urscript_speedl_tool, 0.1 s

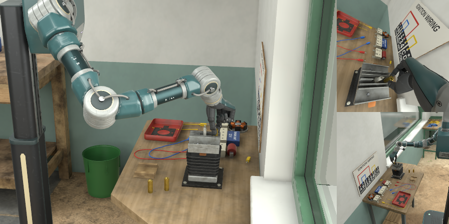R 158 648 1532, 0 100 -1, 58 1 82, 1, tips 14 36 123, 16 59 125, 7 44 69, -10 40 61, -21 40 55. Base. Camera 829, 0 36 93, 100 0 0

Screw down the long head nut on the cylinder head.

speedl(in_tool([-0.001, -0.006, -0.002, 0.02, -0.01, 1.89]), a=5)
rq_move(255)
set_thumb([0.000, 0.000, 0.000])
set_index([0.000, 0.000, 0.000])
set_middle([0.000, 0.000, -0.010])
set_ring([0.000, 0.000, -0.009])
set_little([0.000, 0.005, -0.013])
set_base([0.000, 0.000, 0.00])
